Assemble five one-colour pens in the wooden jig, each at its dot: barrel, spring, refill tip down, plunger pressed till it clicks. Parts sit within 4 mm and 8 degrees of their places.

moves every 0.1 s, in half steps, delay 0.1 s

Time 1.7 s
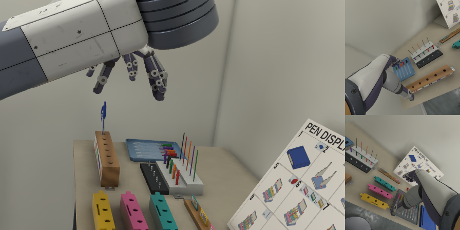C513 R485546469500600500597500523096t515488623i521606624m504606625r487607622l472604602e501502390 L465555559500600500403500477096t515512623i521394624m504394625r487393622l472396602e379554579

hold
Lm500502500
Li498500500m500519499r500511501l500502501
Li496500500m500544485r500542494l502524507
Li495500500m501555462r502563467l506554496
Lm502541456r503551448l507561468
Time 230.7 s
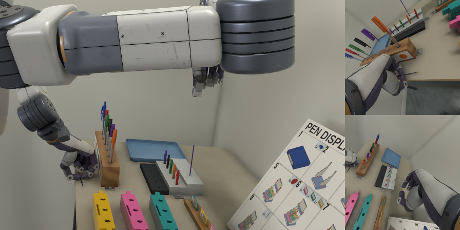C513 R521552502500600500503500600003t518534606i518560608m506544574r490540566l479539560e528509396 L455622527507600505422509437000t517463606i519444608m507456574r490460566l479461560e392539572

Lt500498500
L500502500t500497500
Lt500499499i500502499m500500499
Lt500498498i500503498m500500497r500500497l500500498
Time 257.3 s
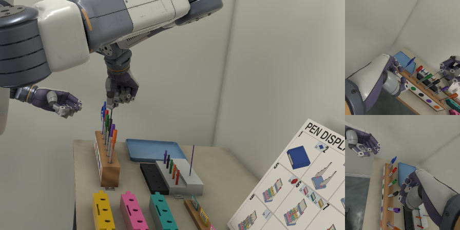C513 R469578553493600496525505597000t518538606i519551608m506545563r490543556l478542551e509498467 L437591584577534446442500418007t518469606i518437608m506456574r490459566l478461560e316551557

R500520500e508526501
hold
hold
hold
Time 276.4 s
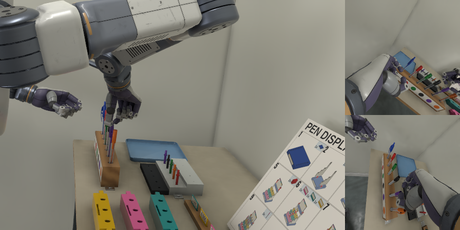C513 R473586540493600500532502595008t518529606i518560608m507543572r490540562l479539556e516501459 L437591584577534446442500418007t518469606i518437608m506456574r490459566l478461560e316551557

Rr500500502
Rt500502500r500500502l500500501
Rt500504500
R500488500
R500474500
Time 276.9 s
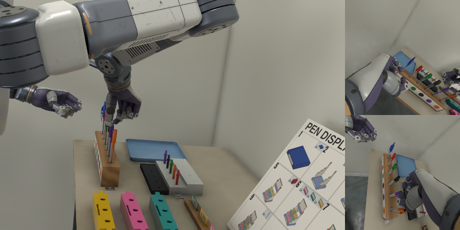C513 R473586540493600500532502595006t518531606i518560608m506543574r490540565l479539559e516502459 L437591584577534446442500418007t518469606i518437608m506456574r490459566l478461560e316551557

R500456500t500501501
R500448500e494462485
R500450500
R500462500
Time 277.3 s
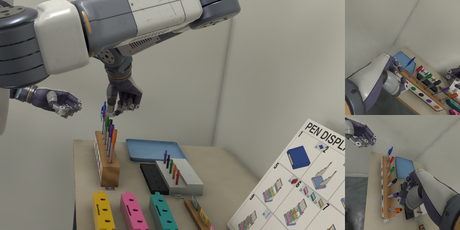C513 R473579540493600500532502595003t518534606i518560608m506543574r490540566l479539560e516497456 L437591584577534446442500418007t518469606i518437608m506456574r490459566l478461560e316551557

R500480500
hold
hold
hold
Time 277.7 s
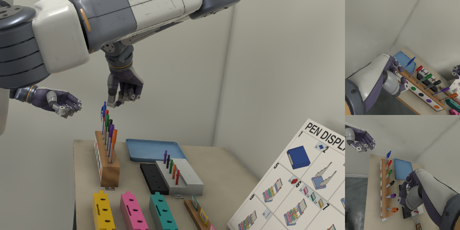C513 R473574540493600500532502595003t518534607i518560608m506543574r490540566l479539560e515494455 L437591584577534446442500418007t518469606i518437608m506456574r490459566l478461560e316551557

Rt500497504i499504506
Rt500485514i497518515
Rt500470517i497535516
Rt499463512i498535509
Rt498472504i500526500
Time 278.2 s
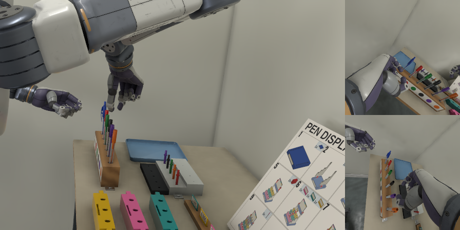C513 R473574540493600500532502595018t518525616i516572620m506543574r490540566l479539560e515494455 L437591584577534446442500418007t518469606i518437608m506456574r490459566l478461560e316551557

Rt497483499
Rt498492498
hold
R502500498500498498500t500507501i500495501
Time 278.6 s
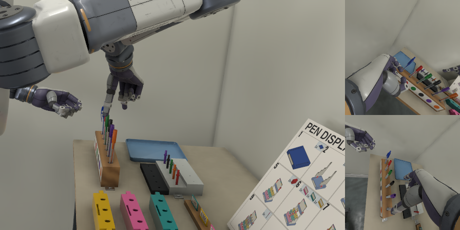C513 R473574540493600500532502595069t515489623i515604624m506543574r490540566l479539560e515494455 L437591584577534446442500418007t518469606i518437608m506456574r490459566l478461560e316551557

R511502496500494498500t500512501i500488501
R522504491500490498500t500513501i500488501
R530506489501486496500t500512500i500492499
R531506487499484496500t500512500i500492499
